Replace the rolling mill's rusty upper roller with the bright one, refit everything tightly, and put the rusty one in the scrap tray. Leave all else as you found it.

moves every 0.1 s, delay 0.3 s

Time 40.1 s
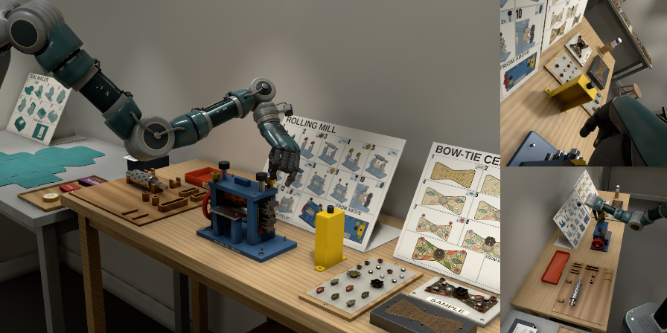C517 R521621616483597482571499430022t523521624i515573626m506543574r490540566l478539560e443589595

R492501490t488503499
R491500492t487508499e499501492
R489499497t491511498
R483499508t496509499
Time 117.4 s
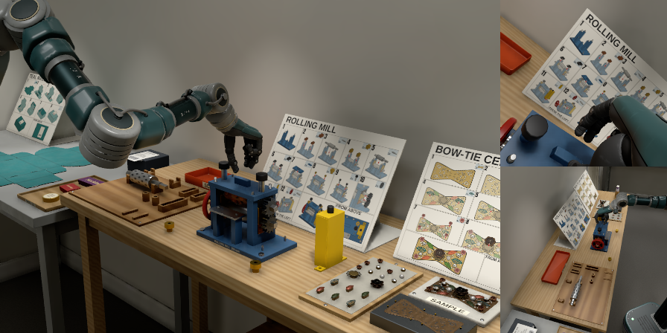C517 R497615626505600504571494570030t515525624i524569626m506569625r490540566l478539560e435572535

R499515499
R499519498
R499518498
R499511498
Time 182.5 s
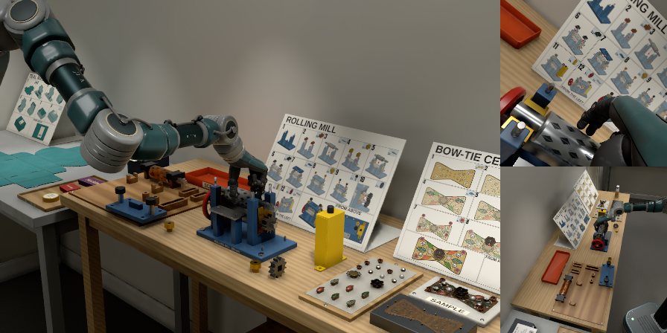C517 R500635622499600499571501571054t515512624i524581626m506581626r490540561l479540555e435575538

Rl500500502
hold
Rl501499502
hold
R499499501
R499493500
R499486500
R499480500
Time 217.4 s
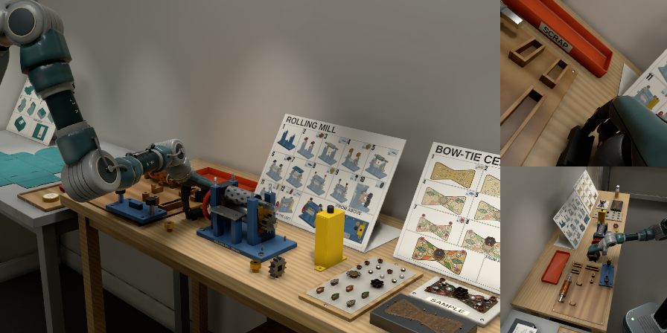C517 R465660661500600500570500571026t515518624i515572625m506545563r490543556l478542551e417603567

Rt500499500m500498507r500498504l501499504
Rm500500506r500497504l500499503
R499495500i500501500m500501504r500498504l501498503
R499487500m500501503
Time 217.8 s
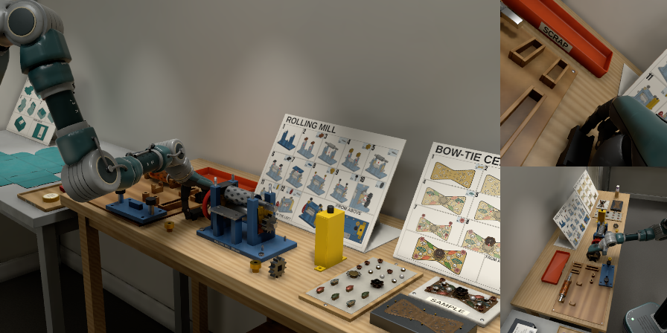C517 R465660661500600500570500571032t515514624i515578625m506543568r490541560l478540554e417603567

R499482499l501499502
R499481499r500501502
R499485499l500501501
hold
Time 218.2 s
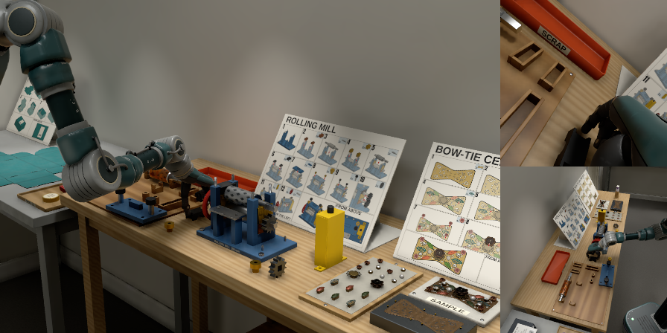C517 R465657661500600500570500571032t515514624i515579625m506544574r490539564l479538557e417603567

Rl500501501
hold
hold
R499499500500513500500
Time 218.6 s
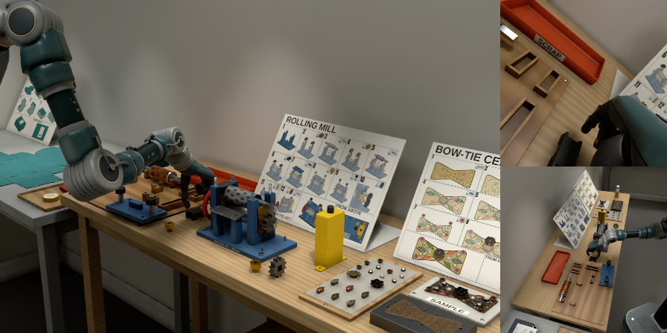C517 R465652661500600500570500571032t515514624i515579625m506544574r490540566l479539559e418602566

R499500499500534500500
R497500500500549500500e458521544
R497500501500554500500e481511544
R499499501500554499500e501503542
R501500499499554499500e509499544
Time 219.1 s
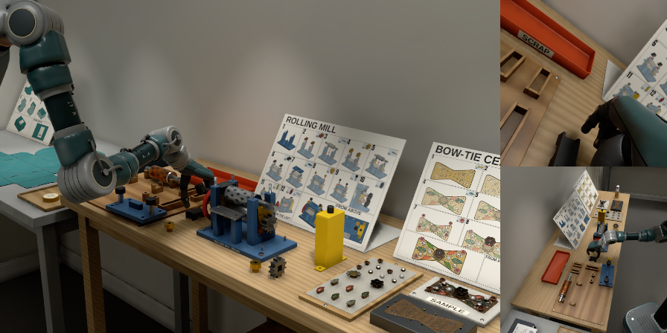C517 R465653661499600500584501554032t515514624i515579625m506544574r490540566l479539559e411606571

R500499499499554500500e503497552
R499498500500554500500
R497498500500540499500
R497499500499519500500
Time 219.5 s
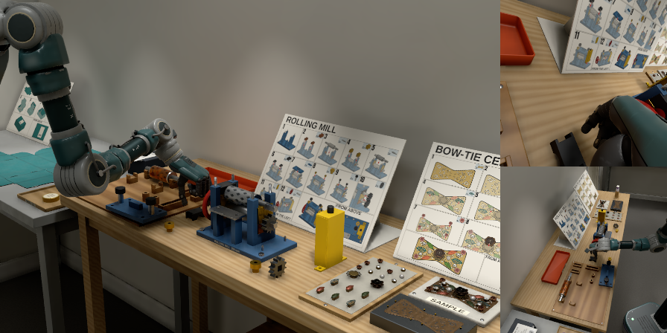C517 R464653661500600500598500479032t515514624i515579625m506544574r490540566l479539559e407609589

R499499498499505500500
hold
Rt500501500
R499495500t500502500i500498500
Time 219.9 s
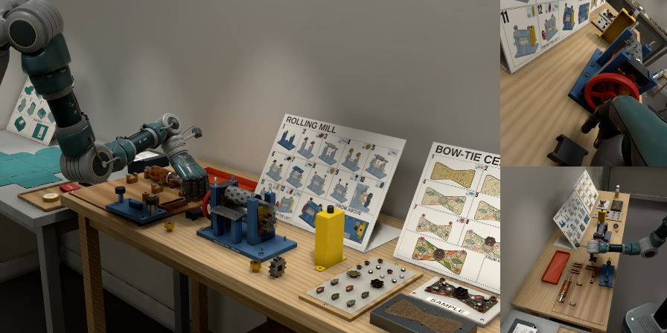C517 R464653661500600500572500431032t515514624i515579625m506544574r490540566l479539559e404607606

R499488500t500508499i500493499m500500499r500500499l500500499
R499492499t500503500i500498500m499500500r500500501l500500501
R498504497t500506500i500494500r500500499l501500500
R498510497t500498500i500502500m500500501r500500501l500500501
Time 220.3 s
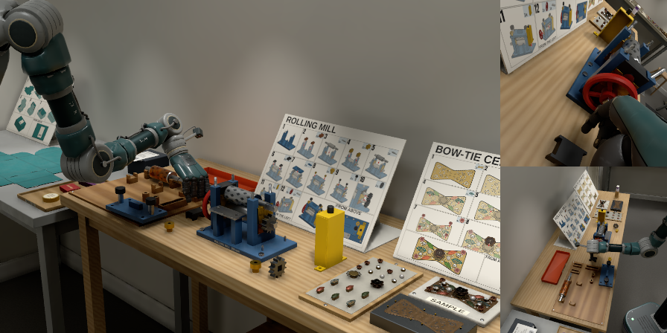C517 R465652661500600499572499430031t515515624i515579625m506544574r490540566l479539559e404607606

Rt500498500i500502500
hold
hold
R499500499
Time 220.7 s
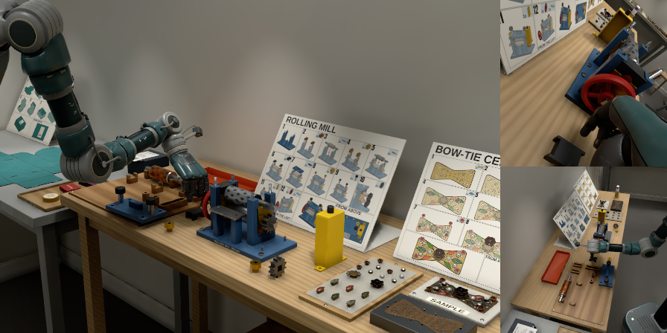C517 R464652660500600499572499430023t515520624i515574625m506543574r490540566l479539559e404607606

R499506500
R498512500499501500500
R498515500
R498514500
R498508500
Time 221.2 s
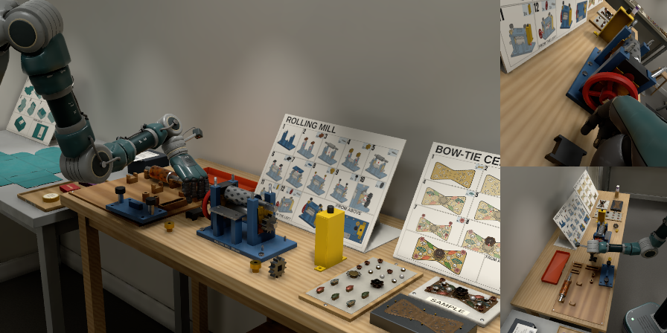C517 R464653661500600499572499430027t515518624i515576625m506544574r490540566l478539560e404607606

hold
hold
hold
Rt500505500i500496500
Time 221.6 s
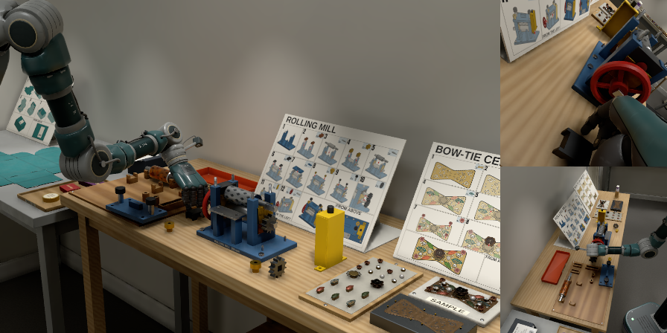C517 R464659661500600498571499430027t515518624i515576625m506544574r490540566l478539560e403607607

hold
Ri500496500
Rt500504500i500496500
Ri500496500
Rt500503500i500496500
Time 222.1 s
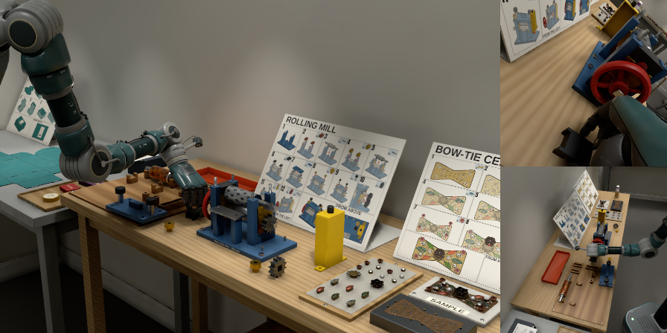C517 R464659661500600498571499430021t515522624i515573625m506544574r490540566l478539560e403607607

Rt500504500i500496500
Rt500501500i500499500
R499500499t501508498i501492498m500500498r500500498l501500499
Rt501517495i502483495m500500497r500500497l501500497
Rt502522493i503479493m500500497r500500497
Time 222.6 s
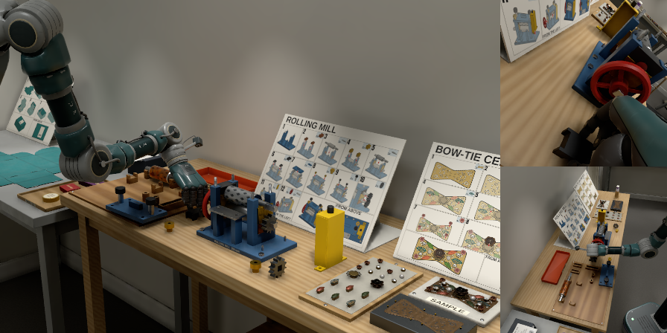C517 R464659661500600498571499430017t515525624i516569625m506544574r490540566l478539560e403607607

Rm500500497r500500497l501500497
Ri503479493m500500497r500500497
Rt502521494m500500497r500500497l501501498
Rm500500497r500500497l500500498
hold
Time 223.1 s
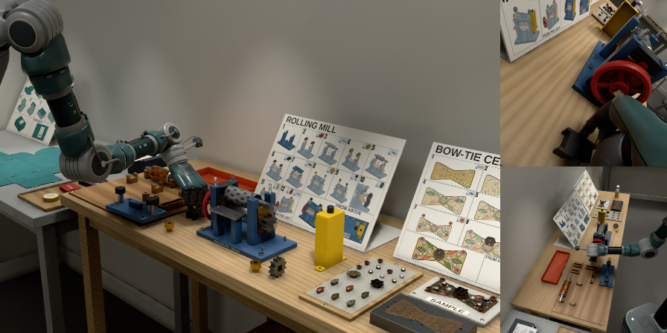C517 R464659661500600498571499430014t515527624i516568625m506544570r490540562l479539556e403607607

Rm500500497r500501497l500500498
R499494499
R499485499m500500497l500501498
R499473499e506499499
R499462499m500501498r499501499l500501499e508498499
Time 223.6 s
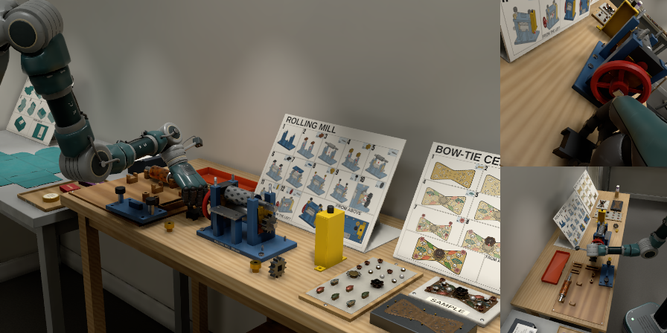C517 R464659661500600498571499430014t515527624i517568625m506544566r490540559l479539554e403607607

R499454499
R499450500
R501448497t503521493r500501499l500501499e495498516
R506449491e482498524
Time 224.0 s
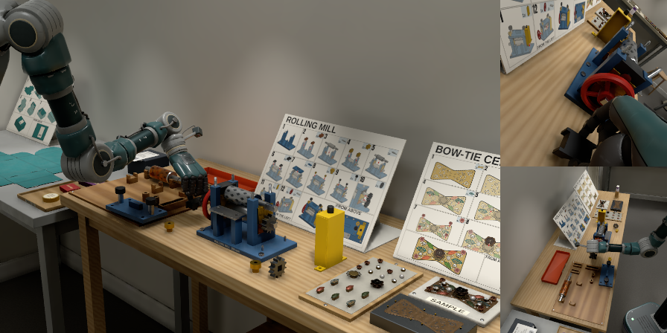C517 R464649661500600498571499430014t515527624i517568625m506544563r490541557l479540552e405607606

R511457481e484497520
R520467470e499498506
R528477463e512500494
R532485460
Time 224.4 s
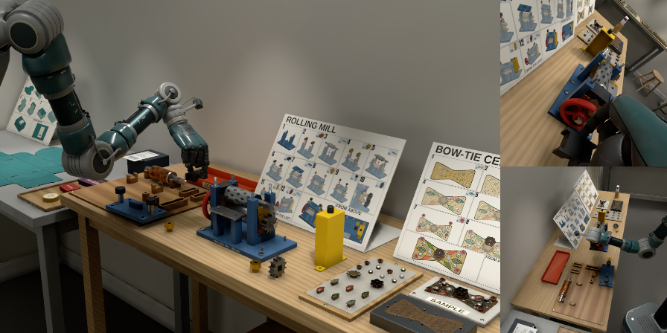C517 R465628660500600499571499430014t515527624i517568625m506545563r490542556l478542551e402606612

R534491461499500499500
R534495463
R535497463e517497488
R535498463e509496501
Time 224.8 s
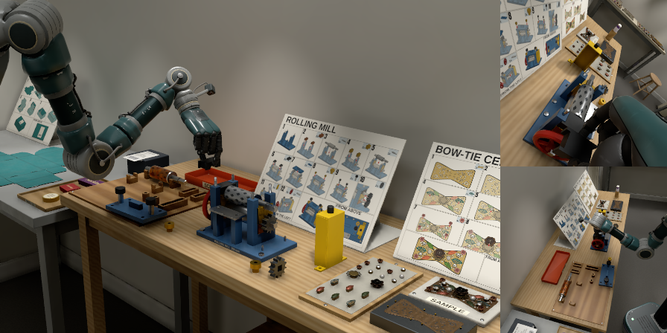C517 R476617646500600499571499430014t516527624i517568625m506545563r490542556l478542551e405606611

R535499462e509496505
R535500463
R533502465
R529507469
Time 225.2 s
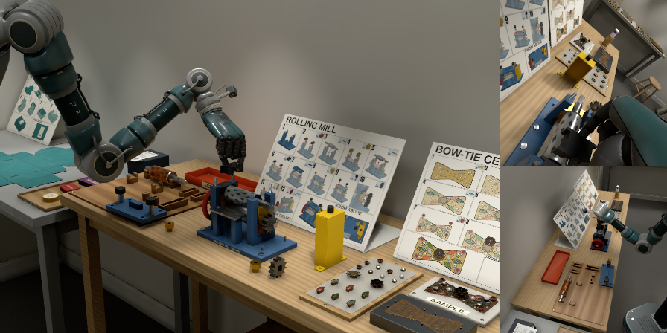C517 R492616630500600498571499430014t516527624i517568625m506545563r490542556l478542551e411605607

R520513478
R508517489
R500514497
R498507500
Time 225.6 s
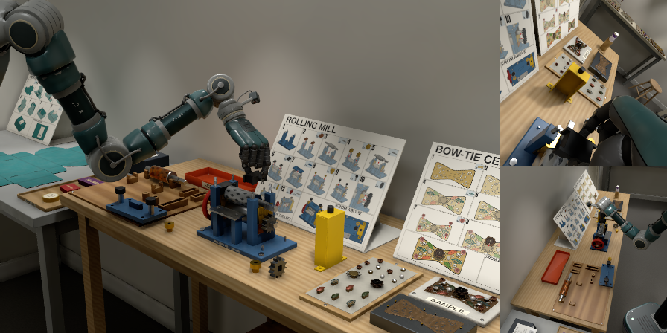C517 R507618615500600498571499430014t516527624i517568625m506545563r490542556l478542551e418603604

hold
hold
hold
R499500498500501500500
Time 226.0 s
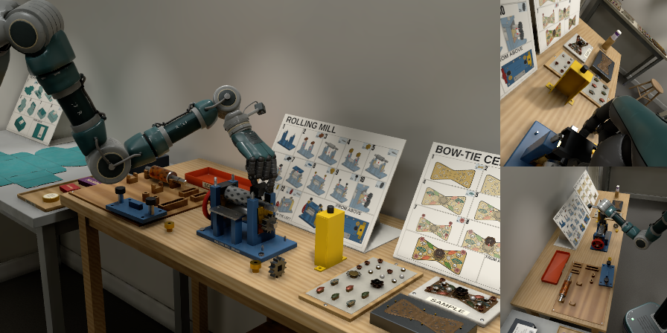C517 R509624613500600498571498430014t516527624i517568625m506545563r490542556l478542551e417604602

R498501498
R498501498500501500500
hold
hold
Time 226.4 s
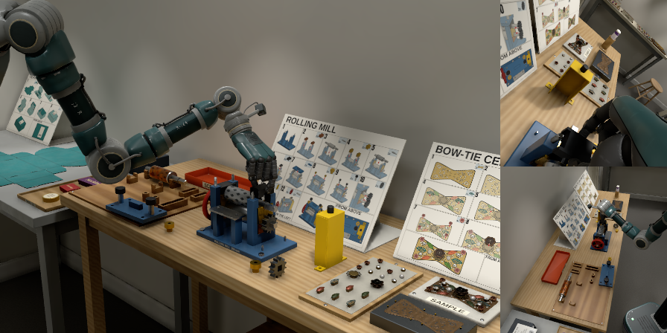C517 R509624612500600498571498429014t516527624i517568625m506545563r490542556l478542551e417604602

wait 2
R499500500
R498502500
R498503499
R498503499
R499503499
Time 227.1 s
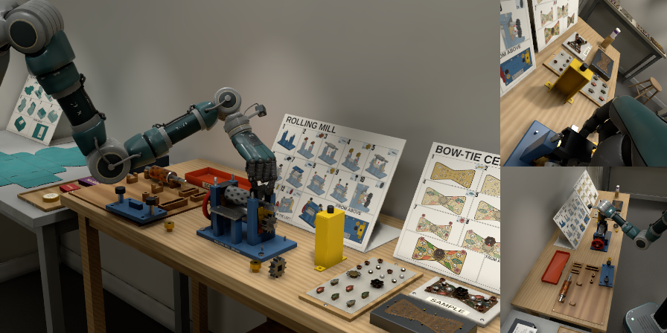C517 R509625612500600498570498429014t516527624i517568625m506545563r490542556l478542551e417604602

R499504499
R499504499
R498502499t503521494r500501500
R499499499
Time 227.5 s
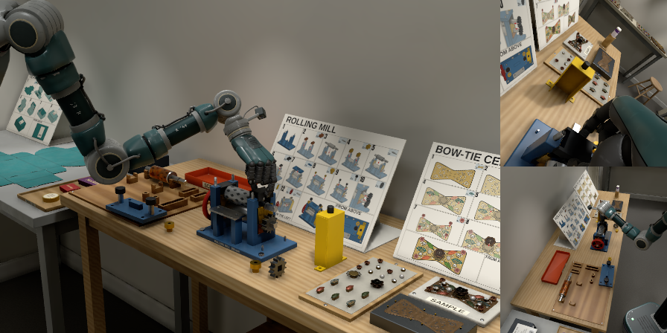C517 R509627613500600498570498429014t516527624i517568625m506545563r490542556l478542551e416604602

hold
hold
R498499499
hold
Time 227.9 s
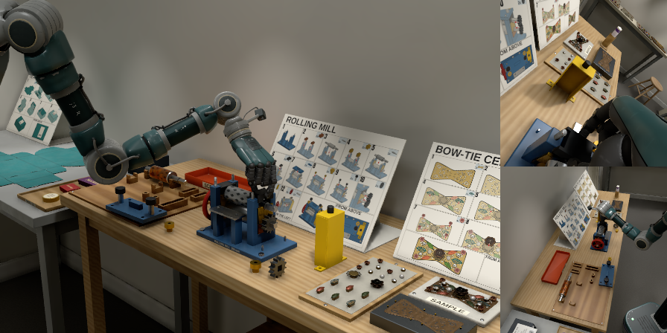C517 R509627612500600498570498429014t516527624i517568625m506545563r490543556l478542551e416604602

hold
Rt501512497i500488497
Rt500501500i500499500
Rt500499500i500501500
Rt500499500i501501500
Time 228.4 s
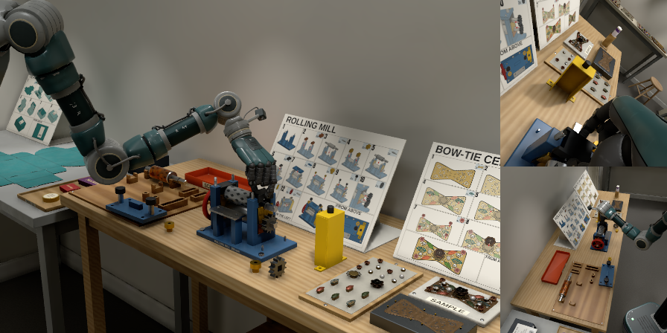C517 R509627612500600498570498429014t516527624i517568625m506545563r490543556l478542551e416604602

Rt500496500i501503500m500500501
Rt500493500i500506500m500499503r500498502l500499502
Rt499491500i499506500m500499507r500497504l500499503
Rt499492500m500499507r500498506l501498506
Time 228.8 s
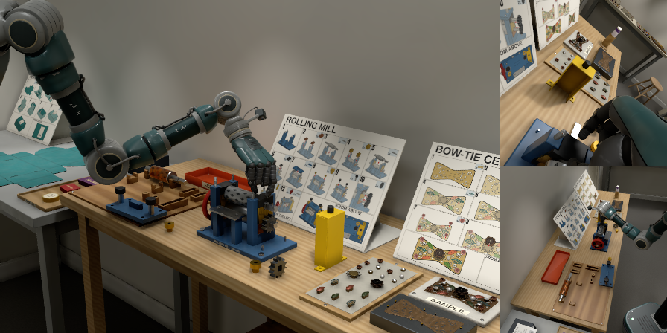C517 R509627612500600498570498429016t516526624i517569625m506545563r490543556l478542551e416604602

Rt499494500i499502500m500500506l500500504
Rt499497500i499501500m500500504l500500502
R499495499m500500503r500500502l500500502
R499487499r500500502
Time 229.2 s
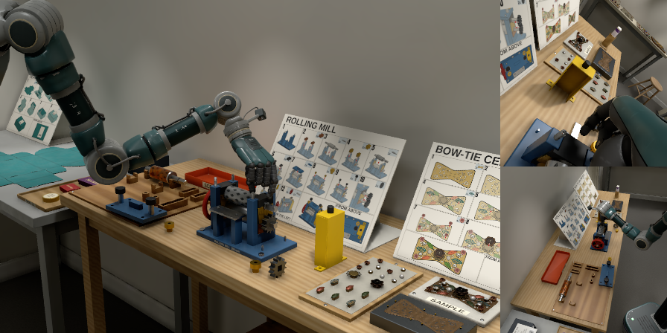C517 R509627612500600498570498429027t516517624i516575625m506543569r490540560l478540554e416604602

R499479499t500502500m500500501r500500502
R498477499t500503500r500500502l501500501
R498481499r500500502
R499489499l500500501
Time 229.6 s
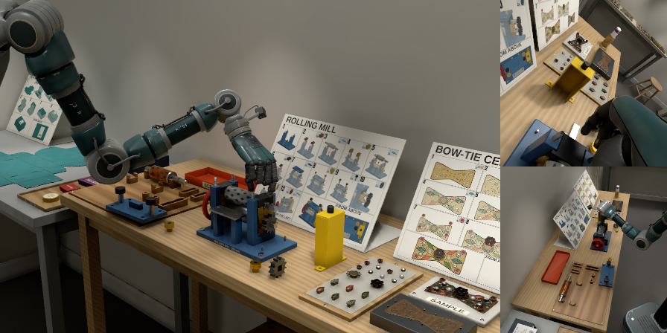C517 R509625612500600498570498429030t515514624i515576625m506543574r490540564l478540558e417604602

Rl500499501
hold
hold
R501500492500492500500t500495500i500506500
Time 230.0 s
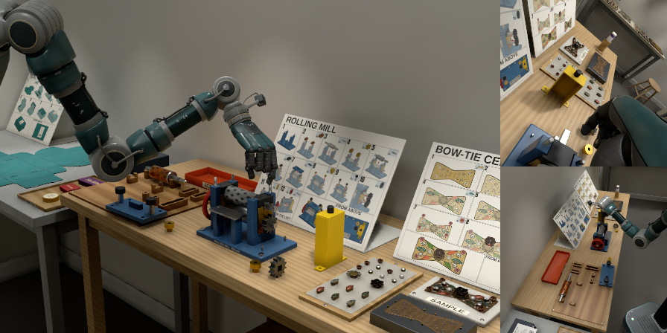C517 R509618612500600498570498429028t515517624i515576625m506543574r490540566l479540559e419603603

R503500484500485500500t500494500i500507500
R503499480500482500500
R503498480500481500500
R504499480501480500500
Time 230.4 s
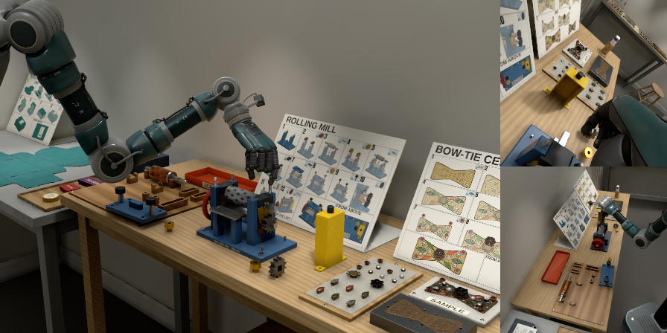C517 R510618611500600498575498434032t515515624i515579625m506543574r490540566l478539559e419603602

R504499481501481500500
R504499481500481500500e501500470
R504499481500481500500
R503499480500481500500
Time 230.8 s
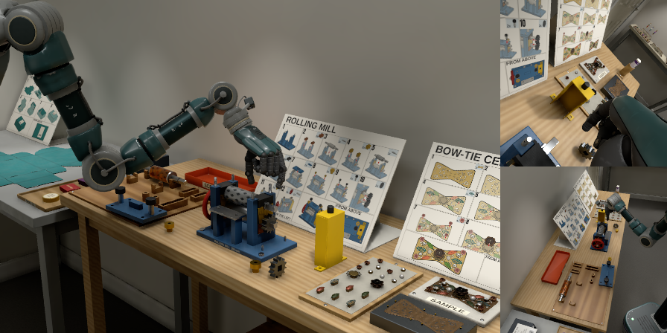C517 R512618602500600498591499458037t515511624i515583625m506543574r490540566l478539559e417605591

R503498480500481500500
R504499481500481500500
R504500481500481500500
R504501481500481500500
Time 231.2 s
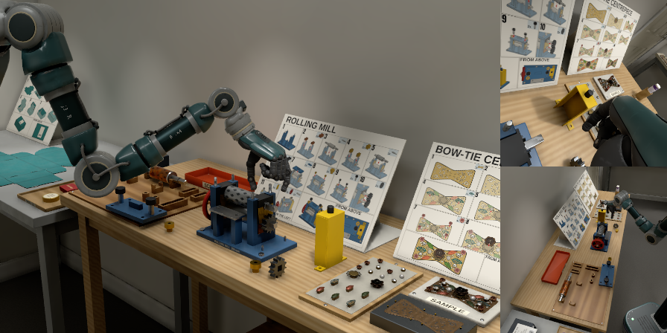C517 R514618594500600498599500485037t515511624i515583625m506543574r490540566l478539559e417605578

R504502481501481500500
R504505482501481500500
R504507482500481500500
R503511482500481500500
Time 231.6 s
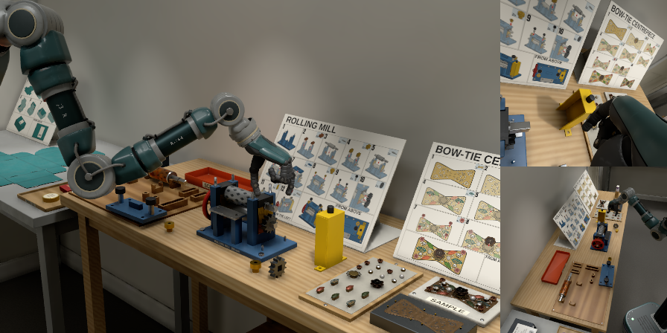C517 R516618586500600498599500514037t515511624i515583625m506543574r490540566l478539559e418603567

R503517482500481500500
R504527482500482500500
R504535483500482500500
R503542484500483500500
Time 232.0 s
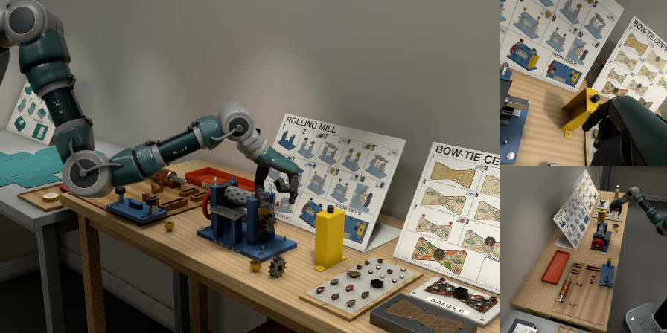C517 R518622578500600499591501541037t515511624i515583625m506543574r490540566l478539559e419599557

R503544486500485500500
R502537490500488500500
R501526493500491499500
R499514497499495499500
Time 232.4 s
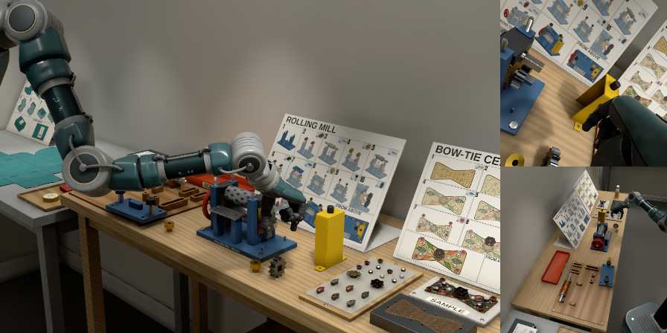C517 R520638570500600499578501563037t515511624i515583625m506543574r490540566l478539559e421595552

hold
R499499501
hold
R499500501
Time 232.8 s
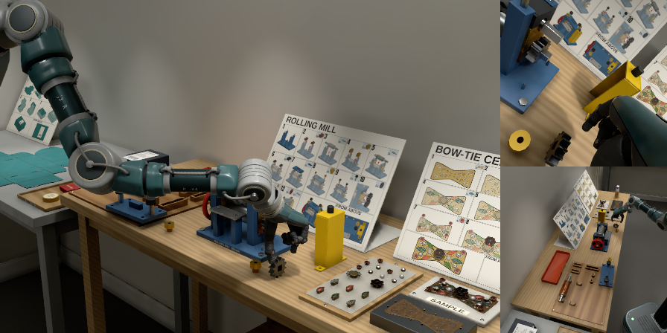C517 R521648567500600499570501571037t515511624i515583625m506543574r490540566l478539559e424594552

R496504504501500500500
R493508507
R493513507
R496516505
R497517503
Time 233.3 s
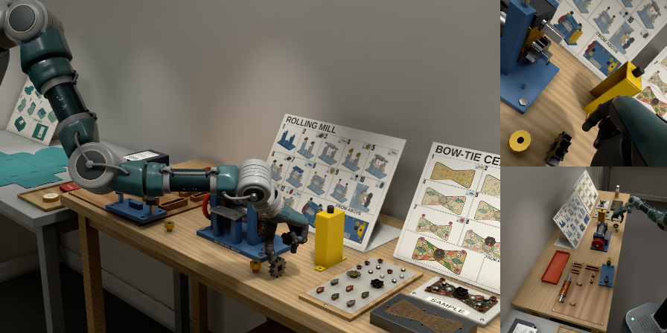C517 R521649568500600499570500571037t515511624i515583625m506543574r490540566l478539559e424594552

R498513502
R499508501
R499502501
hold
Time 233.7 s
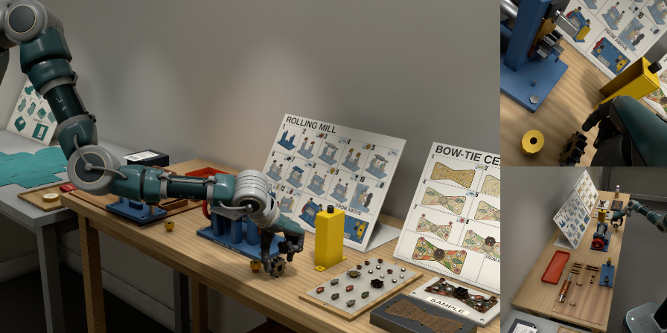C517 R519655570500600499570500571037t515511624i515583625m506543574r490540566l478539559e423595554

hold
hold
hold
R499499501
R500499502
